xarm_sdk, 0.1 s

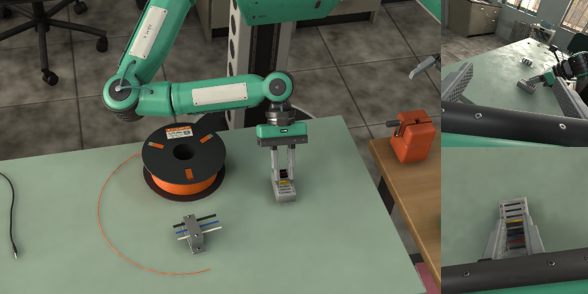R 594 -135 47, 63 -5 -78, -7 -100 0, 23. L 574 202 240, 44 -90 -7, -89 -44 13, 110. Camera 1578 -533 1252, -66 16 -73, 21 98 3
right.set_servo_cartesian([593.8, -135.0, 46.7, 179.6, -39.0, -3.7])
right.set_gripper_position(178)
left.set_servo_cartesian([573.6, 202.5, 239.7, 118.1, -81.3, -1.8])
left.set_gripper_position(850)

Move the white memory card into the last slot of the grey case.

right.set_servo_cartesian([593.9, -134.9, 48.4, 179.8, -39.1, -3.7])
right.set_gripper_position(0)
left.set_servo_cartesian([573.4, 202.4, 239.7, 118.3, -81.4, -2.0])
